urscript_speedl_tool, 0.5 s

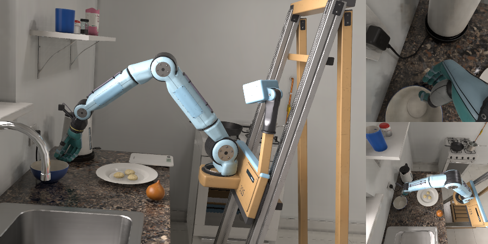R -487 514 1548, -46 77 -45, 4 52 85, 24, tips 15 29 124, 21 66 125, 4 68 125, -12 68 122, -28 70 109. Camera 600, 2 20 98, 100 -9 0

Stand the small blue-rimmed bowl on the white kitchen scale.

speedl(in_tool([-0.023, 0.012, 0.050, 0.00, 0.00, 0.00]), a=5)
rq_move(215)
set_thumb([-0.001, -0.001, 0.002])
set_index([0.000, -0.005, 0.000])
set_middle([0.000, -0.011, 0.001])
set_ring([0.000, -0.011, 0.000])
set_little([0.000, -0.010, 0.000])
